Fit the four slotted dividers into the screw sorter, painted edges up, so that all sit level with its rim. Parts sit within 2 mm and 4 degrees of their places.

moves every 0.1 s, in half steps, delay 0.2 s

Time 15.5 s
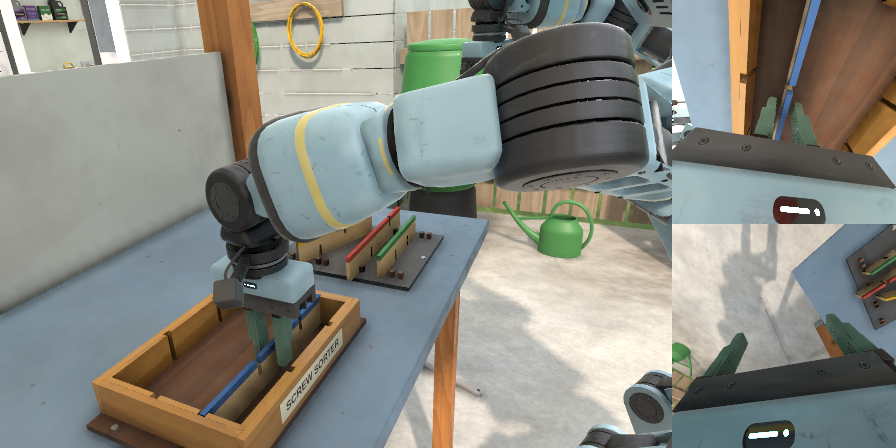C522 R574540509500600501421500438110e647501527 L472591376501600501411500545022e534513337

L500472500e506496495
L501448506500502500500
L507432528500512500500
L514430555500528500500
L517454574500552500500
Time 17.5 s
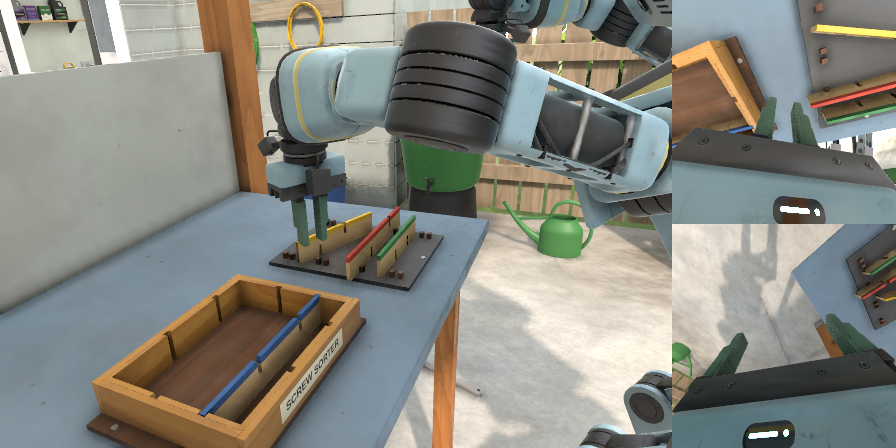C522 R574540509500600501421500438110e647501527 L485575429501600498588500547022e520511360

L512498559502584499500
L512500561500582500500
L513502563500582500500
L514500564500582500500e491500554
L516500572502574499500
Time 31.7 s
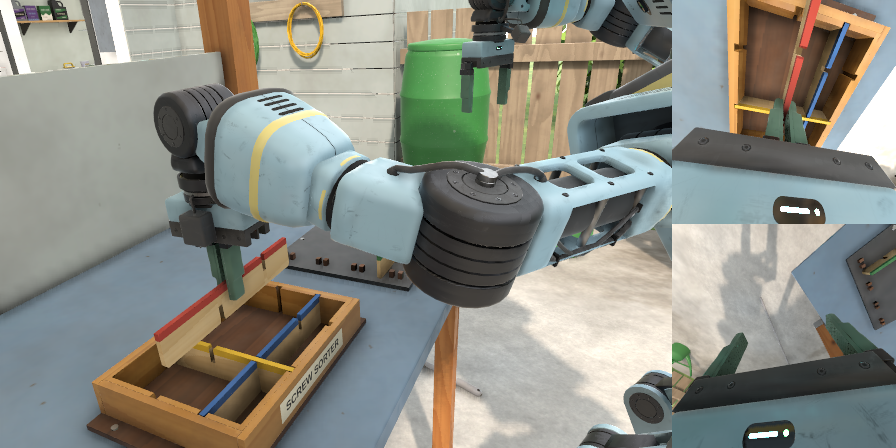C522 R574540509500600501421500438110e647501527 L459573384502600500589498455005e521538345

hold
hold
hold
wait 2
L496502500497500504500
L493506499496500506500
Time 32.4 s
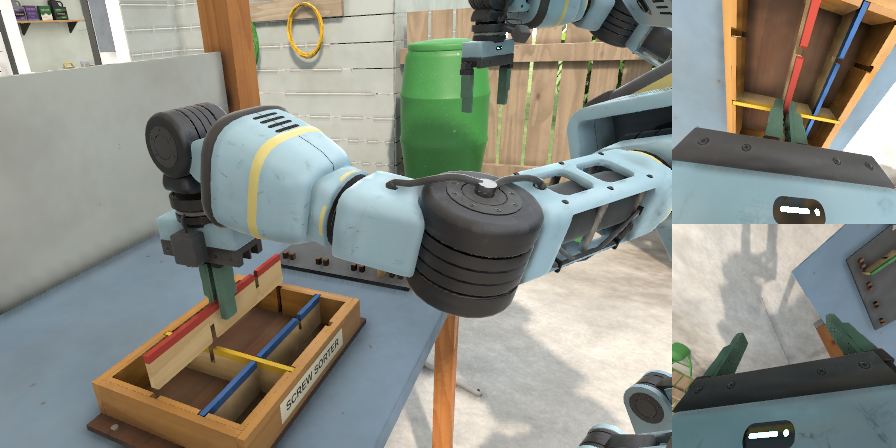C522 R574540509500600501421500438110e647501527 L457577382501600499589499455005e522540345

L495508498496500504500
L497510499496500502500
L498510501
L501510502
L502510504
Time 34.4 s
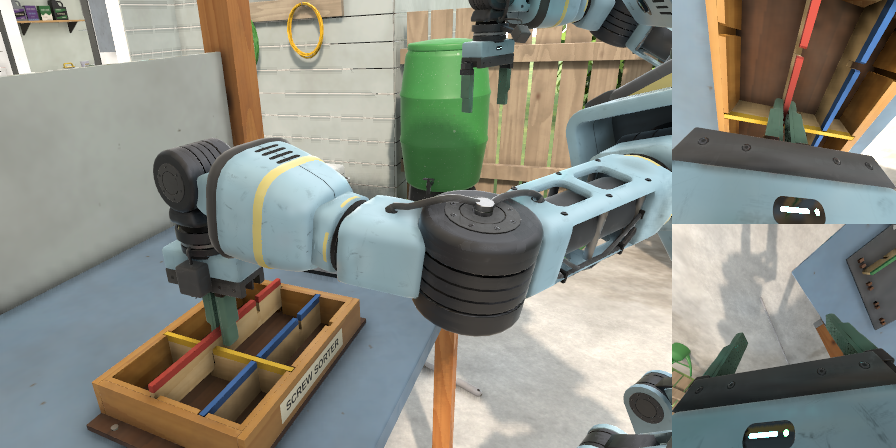C522 R574540509500600501421500438110e647501527 L456587383500600499589500455005e522544344

L499512498
L499512498
L499512498
L499512498
hold
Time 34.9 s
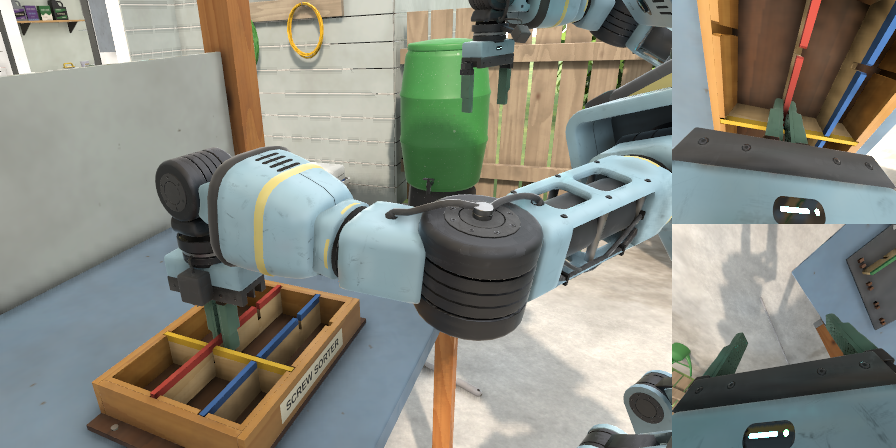C522 R574540509500600501421500438110e647501527 L456590383500600499589500455005e522545344

hold
hold
L499502498498500501510
L499500498498500501517
hold
hold
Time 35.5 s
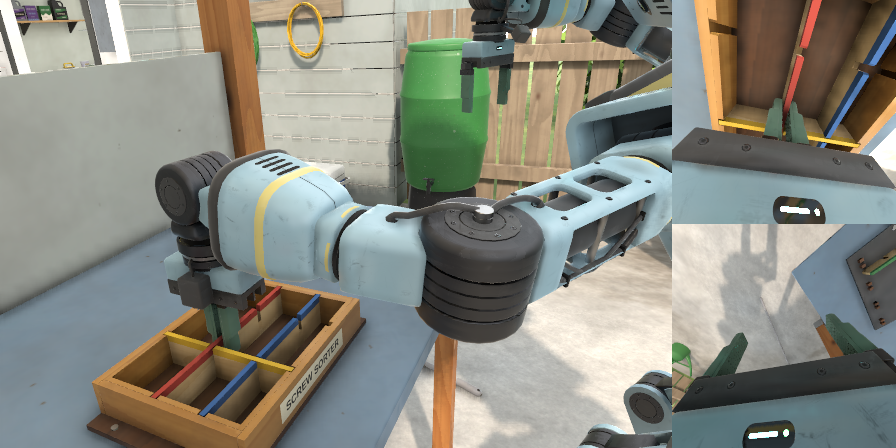C522 R574540509500600501421500438110e647501527 L456590382500600499589500455014e523545343

hold
L500494500
L500470500
L504444504
L524430526
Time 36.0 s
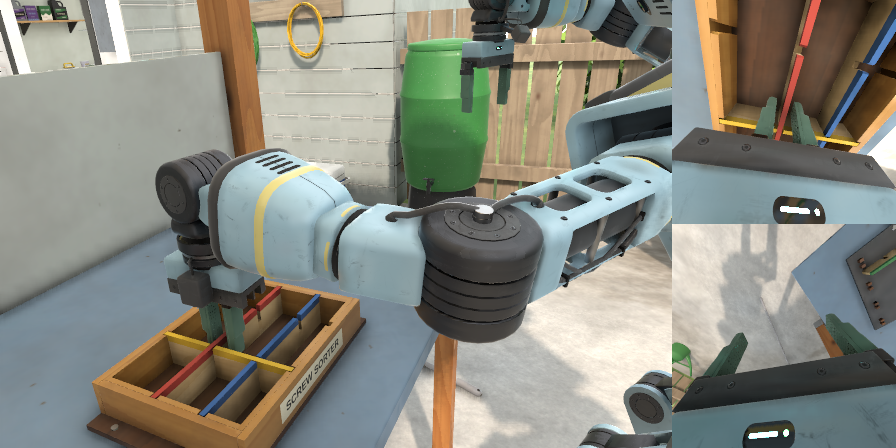C522 R574540509500600501421500438110e647501527 L456589382500600499589500455022e522545344

L546430553
L566454574
L578480589
L583496595
L585500594
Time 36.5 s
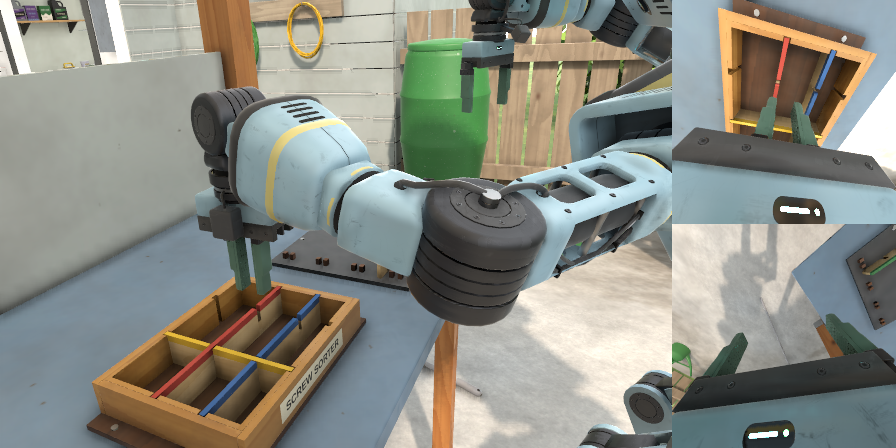C522 R574540509500600501421500438110e647501527 L468574395499600499589500455022e522541344

L586502596e489458519
L587502598e490448525
L585504598504500498500
L584500597
L586502596
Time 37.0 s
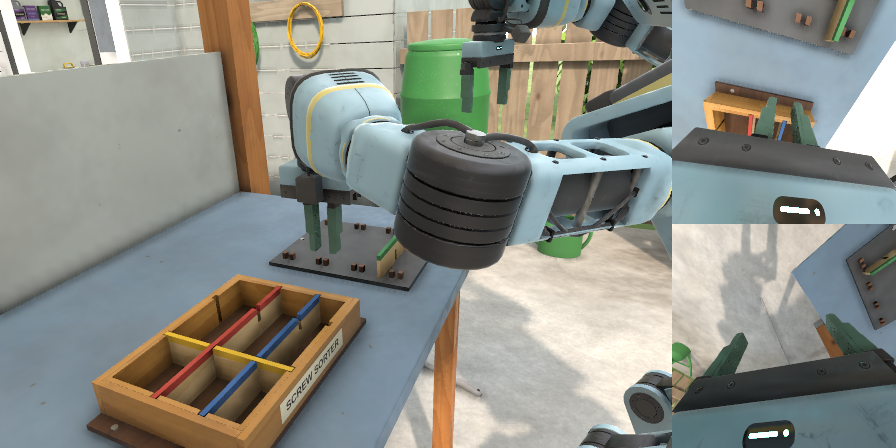C522 R574540509500600501421500438110e647501527 L491574421499600498589500454022e520531349

L583502595
L579502590502498499500
L572502581e495452574
L555502562
L537502542
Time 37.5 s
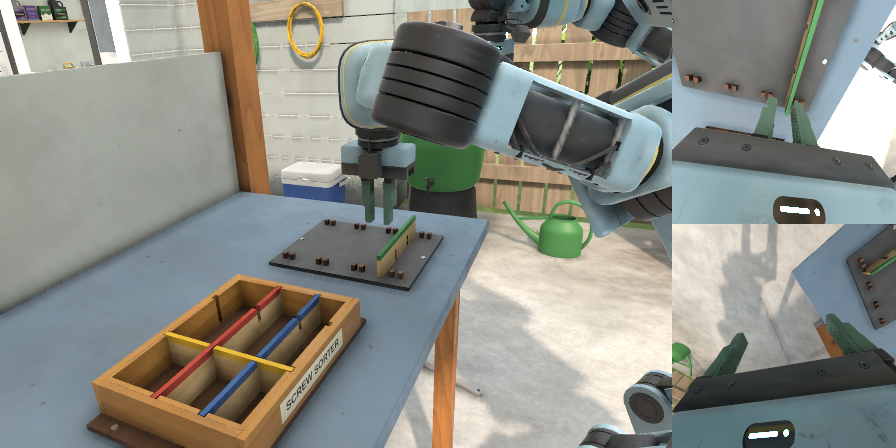C522 R574540509500600501421500438110e647501527 L514575445499600499589500455022e518511366

L518500522
hold
hold
hold
hold
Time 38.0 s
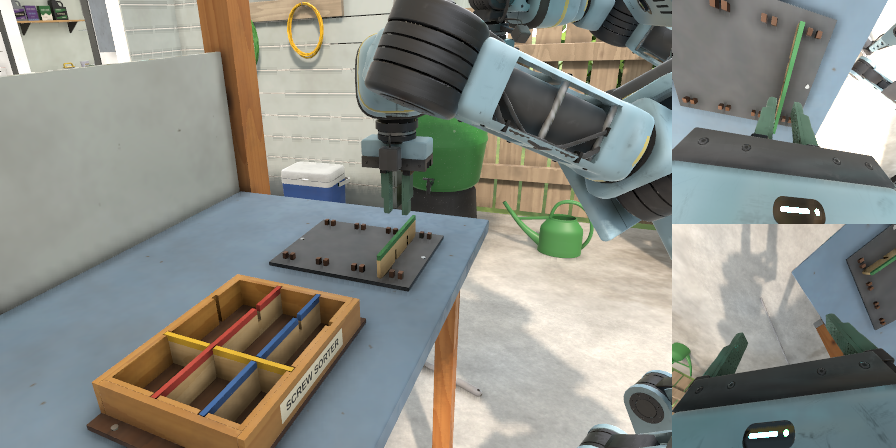C522 R574540509500600501421500438110e647501527 L521575452500600499589500455022e518505376

L500520500
L500540500502502499500
L500552500
L500552500
L500548500
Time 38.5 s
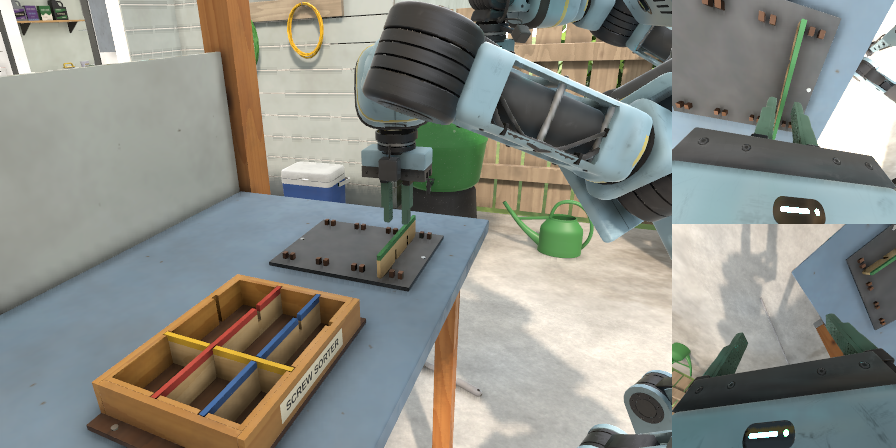C522 R574540509500600501421500438110e647501527 L521580452500600500589500455022e517507377

L500542500
L500526500
L500512500500500500478
hold
hold
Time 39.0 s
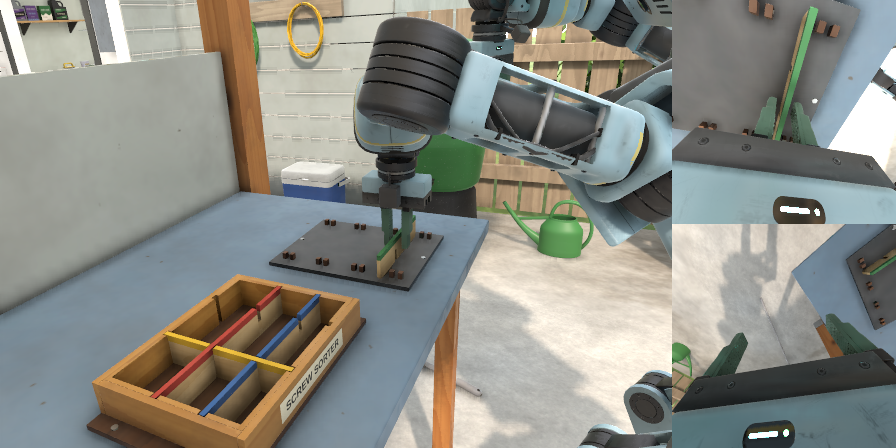C522 R574540509500600501421500438110e647501527 L521591452501600500589500455022e515510379

hold
L500496500
L500474500
L499448498
L493420490500502500500
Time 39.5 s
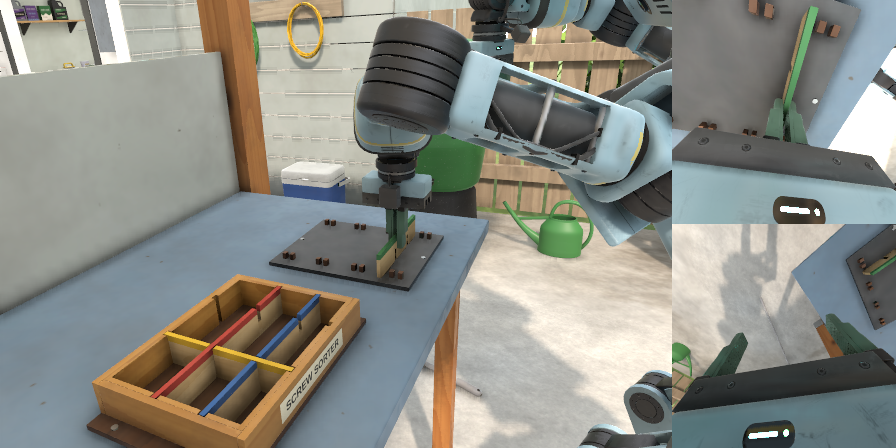C522 R574540509500600501421500438110e647501527 L521590452501600500589500455005e515510379

L482410478500508500500
L458430452500528500500e507518443
L435462428498550501500e501550426
L424486415497566499500
L422498411497576499500
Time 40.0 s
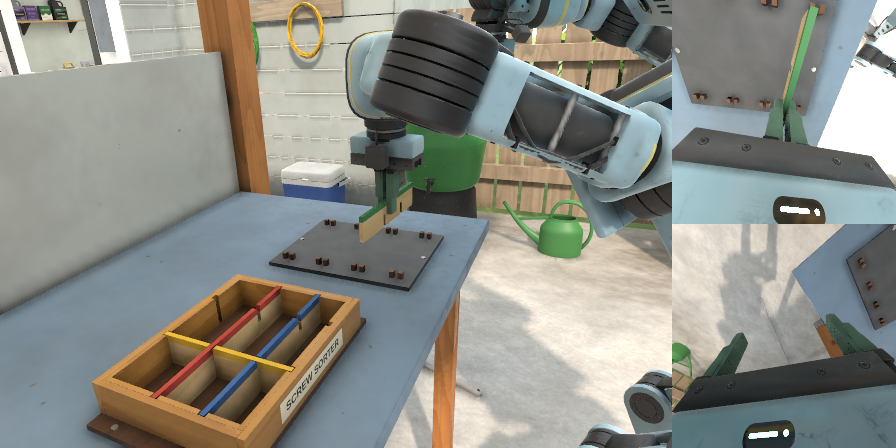C522 R574540510500600501421500438110e647501527 L514571445500600501581500442005e518508369

L422502411498580501500
L422504411498580501500
L422504411496580502500
L424504415496578502500
L424504415498576501500
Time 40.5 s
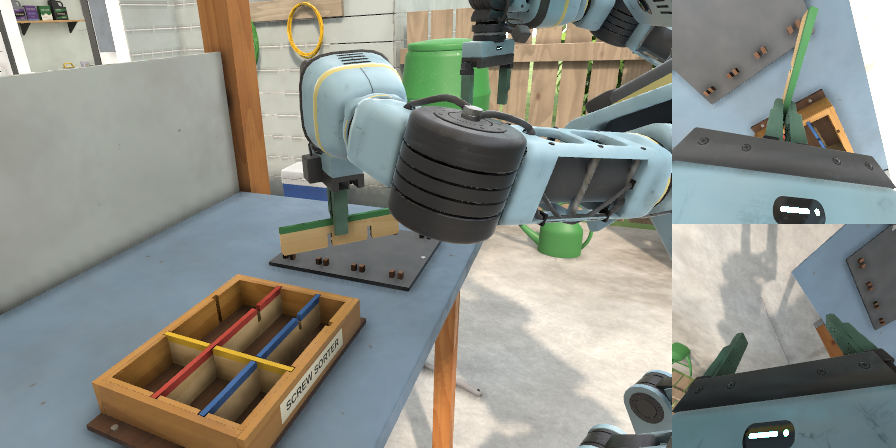C522 R574540509500600501421500438110e647501527 L493570422501600500523500403005e519526351

L425506417498574501500
L430514423496560502500
L439522432497542504500
L456530453499524503500
L475534472
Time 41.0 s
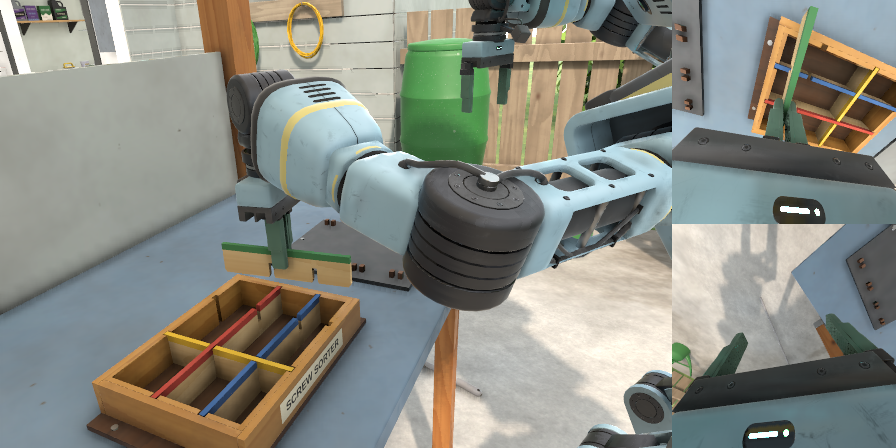C522 R574540509500600501421500438110e647501527 L473572400500600499461499408005e522538345

L487524488498502501500
hold
L500500500
hold
hold
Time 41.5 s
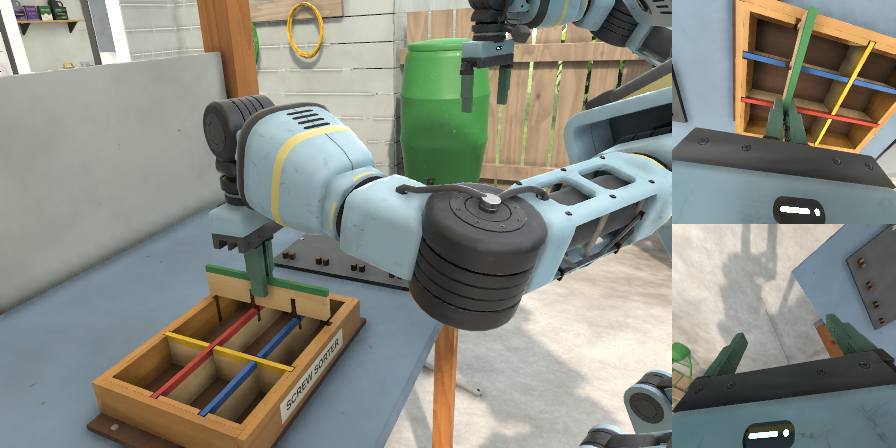C522 R574540509500600501421500438110e647501527 L468577395499600498454498411005e522542344

L500502504502500504500
L498504510504500504500
L497506508504500504500
L499508503504500504500
L500510500503500505500
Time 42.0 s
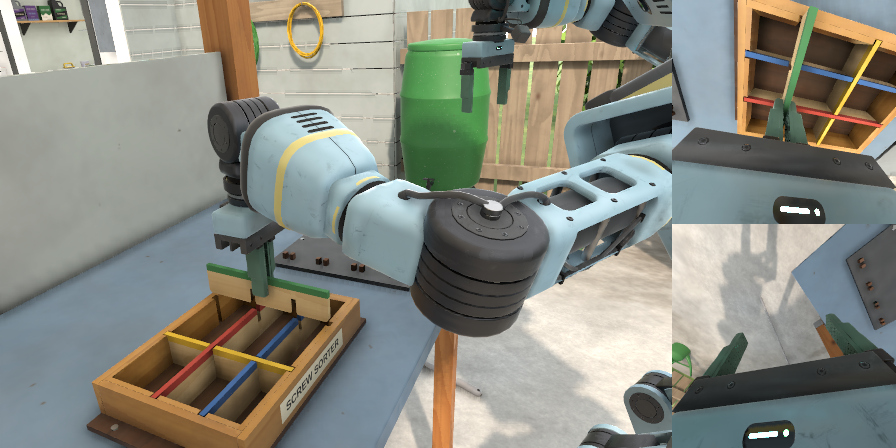C522 R574540509500600501421500438110e647501527 L468578396497600500454499411005e523543343

L500512500
L502510499
L505510497
L505508497
L502508499499500498500
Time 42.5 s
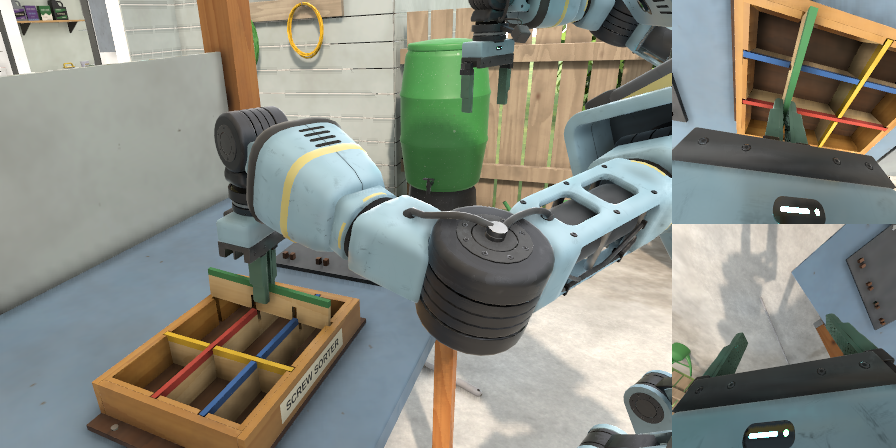C522 R574540509500600501421500438110e647501527 L468580396494600502454499411005e524547342

L500510500497500495500
L498512501497500495500
L498510501498500496500
L498510501
L498510501499500498500
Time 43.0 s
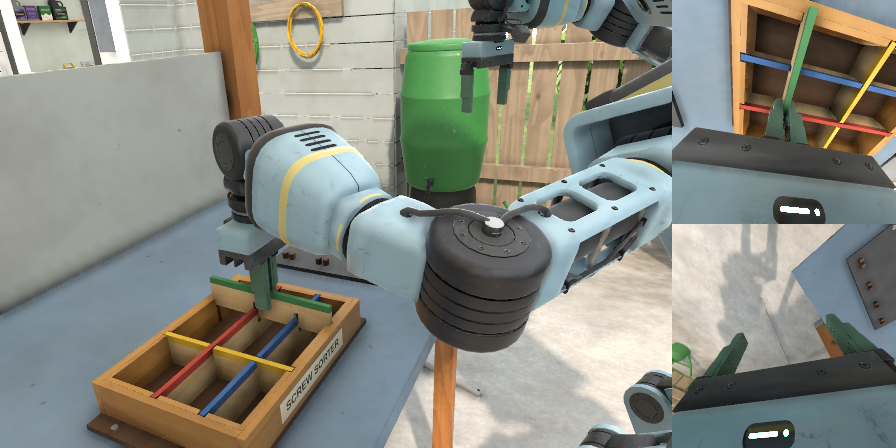C522 R574540509500600501421500438110e647501527 L468583396497600500454499411005e523547342

L498510501
L498510501
L498510501
L498510501
L498510501
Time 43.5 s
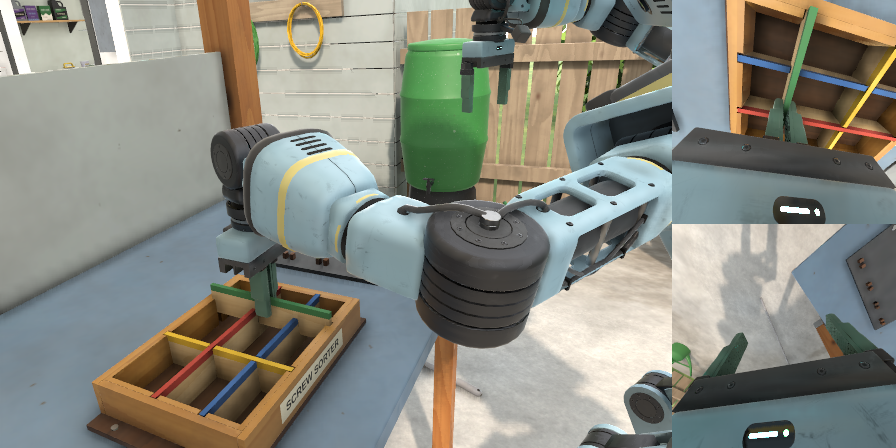C522 R574540509500600501421500438110e647501527 L468586396498600500454499411005e523546343

L498512501
L498512501
L498510501
L498510501
L498512501
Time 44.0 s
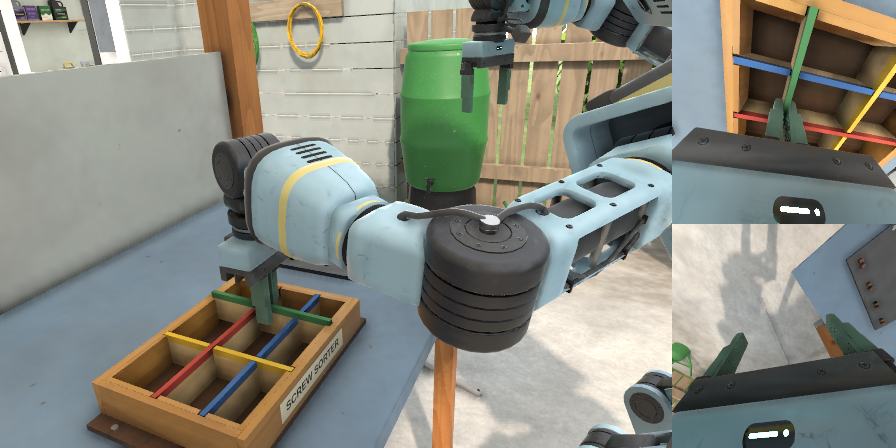C522 R574540509500600501421500438110e647501527 L468589396498600499454499411005e523547342

L498512501
L498510501
hold
hold
L498504501501500502510
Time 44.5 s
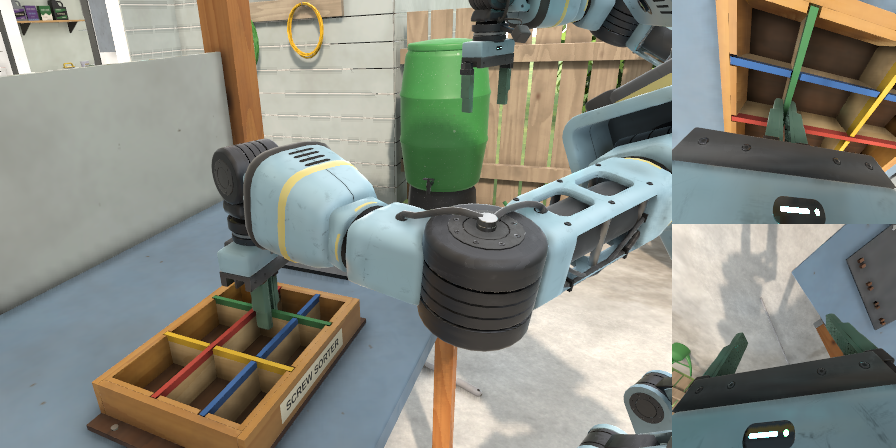C522 R574540509500600501421500438110e647501527 L468590396499600499454499411005e523546343

L498500501501500502517
hold
hold
hold
L500496500
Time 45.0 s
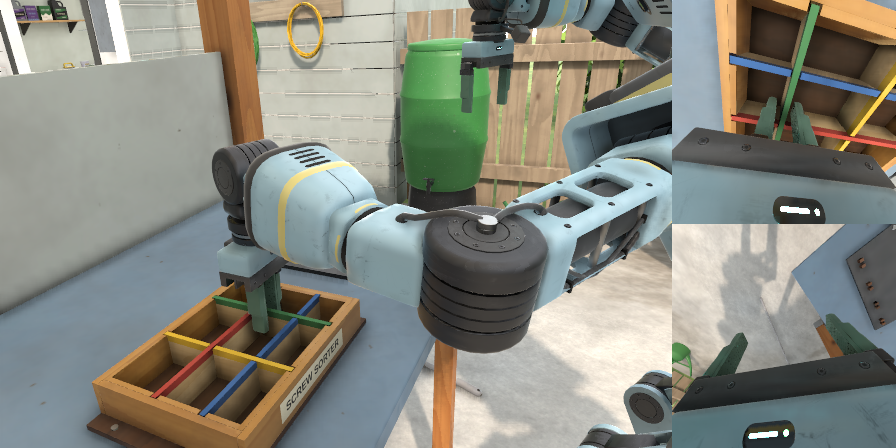C522 R574540509500600501421500438110e647501527 L468590396498600499454499411022e523547343

L500480500
L500460500
L500438500
L500422500500500500528
L500416500
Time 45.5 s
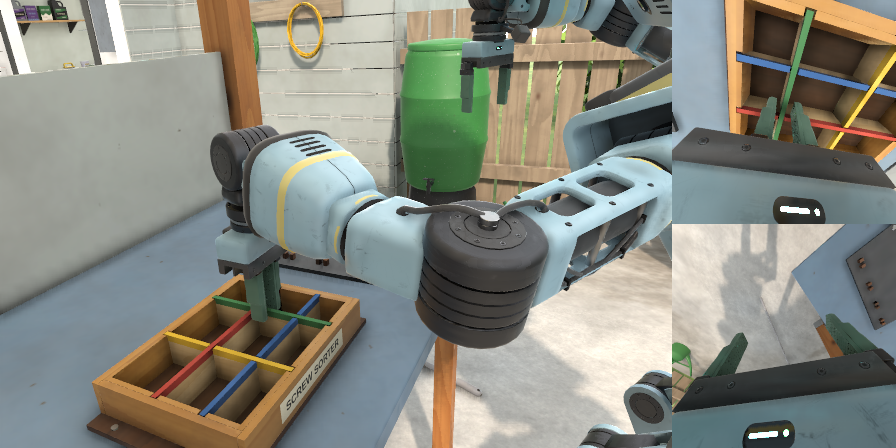C522 R574540509500600501421500438110e647501527 L468584396498600500454499411022e523546343

L500416500
L502428499
L500438500
L500452500
L500466500
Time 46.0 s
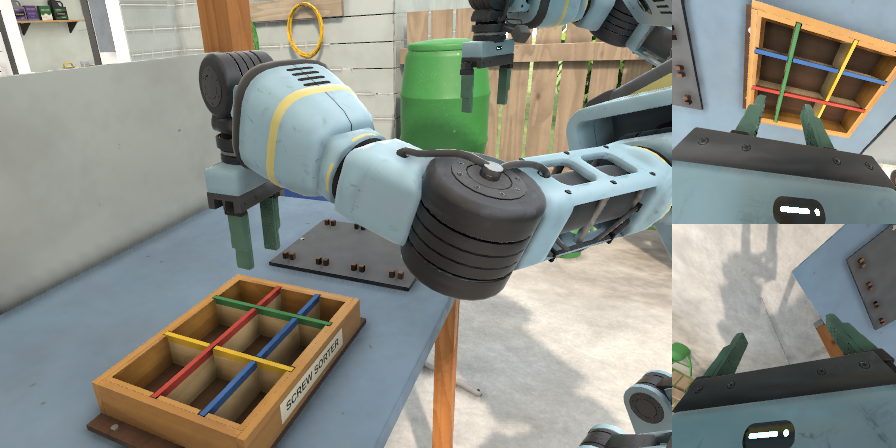C522 R574540509500600501421500438110e647501527 L468563396498600500454499411050e521536345

L500482500
hold
hold
hold
hold
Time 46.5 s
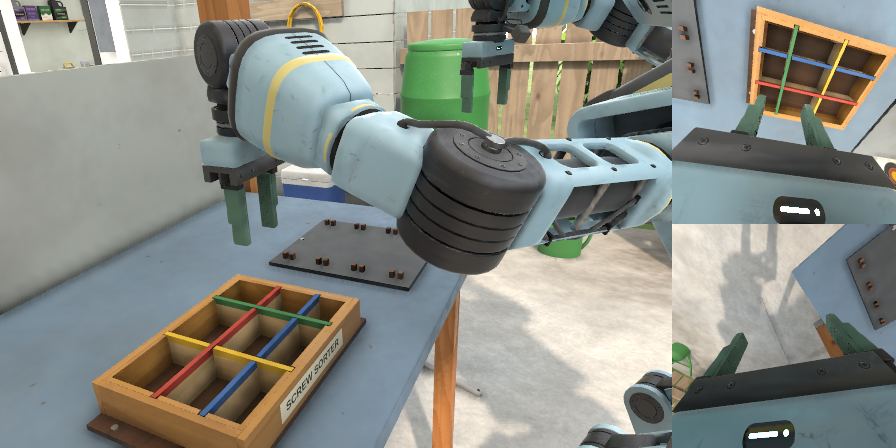C522 R574540509500600501421500438110e647501527 L468556396498600500454499411050e521531347

hold
hold
hold
hold
hold
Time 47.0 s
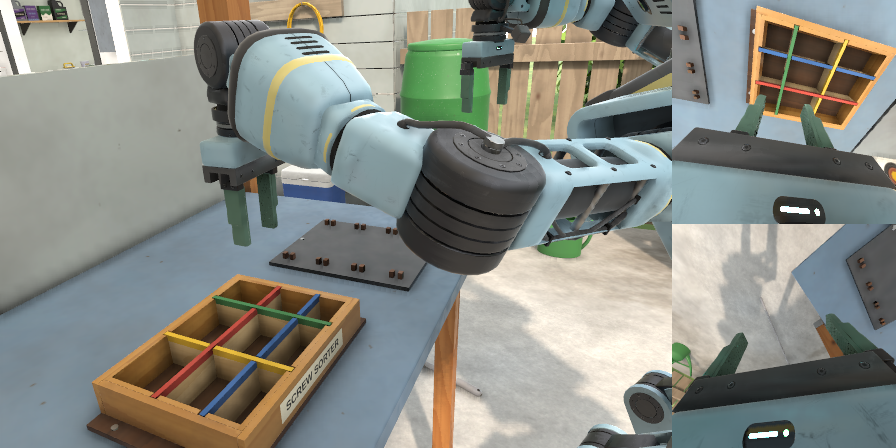C522 R574540509500600501421500438110e647501527 L468557396498600499454499411050e521531347

hold
hold
hold
hold
hold
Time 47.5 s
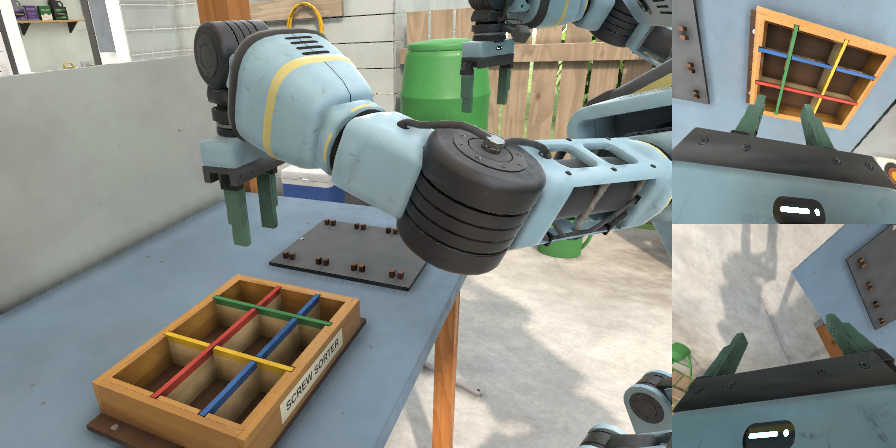C522 R574540509500600501421500438110e647501527 L468557396498600499454499411050e521531347

done
